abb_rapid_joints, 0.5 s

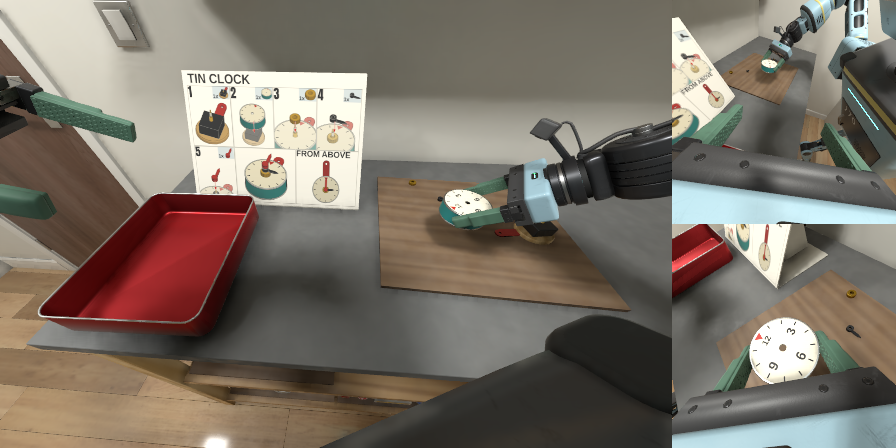R joints 33 136 -27 129 27 20 -105, 447 -353 964, 56 50 -66, 67 -74 0, 83. L joints 100 40 -28 103 -54 87 -32, 452 135 1142, -17 -90 -41, -98 19 -2, 110. Torso joints 338. Base. Camera 214 -24 1241, 67 -21 -71, -30 -95 0
T_ROB_R: MoveAbsJ [32.7,136.1,-26.8,129.2,27.0,20.3,-105.1], vmax, fine, tool0;
T_ROB_R: g_MoveTo 83.1;
T_ROB_L: MoveAbsJ [100.1,39.9,-27.5,103.0,-54.3,86.8,-31.9], vmax, fine, tool0;
T_ROB_L: g_MoveTo 110.0;
Set_torso [338.0];
Set_base [0.0,0.0,0.0];

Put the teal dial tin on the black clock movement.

T_ROB_R: MoveAbsJ [36.2,136.3,-32.9,127.2,26.0,22.3,-104.7], vmax, fine, tool0;
T_ROB_R: g_MoveTo 78.2;
Set_base [0.0,0.1,0.0];
